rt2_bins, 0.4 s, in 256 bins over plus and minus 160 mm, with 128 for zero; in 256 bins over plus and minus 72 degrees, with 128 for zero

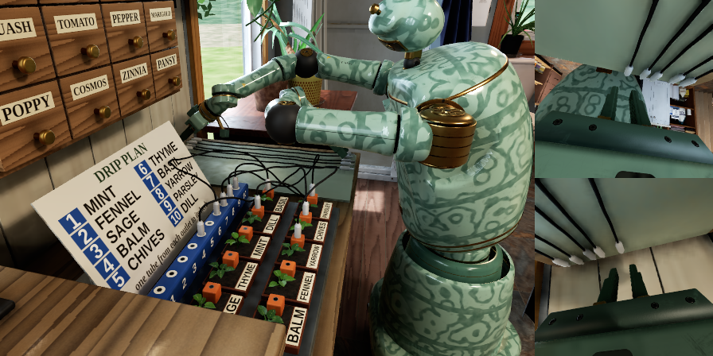R 851 -130 39, 73 -6 -69, 9 100 1, 21. L 338 -85 39, -73 6 -68, -9 -100 1, 21. Base. Camera 374 978 463, 16 -88 -44, -98 -17 -1

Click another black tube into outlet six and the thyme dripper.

0 126 129 110 128 128 128 207 130 127 111 128 128 129 207 128 128 128
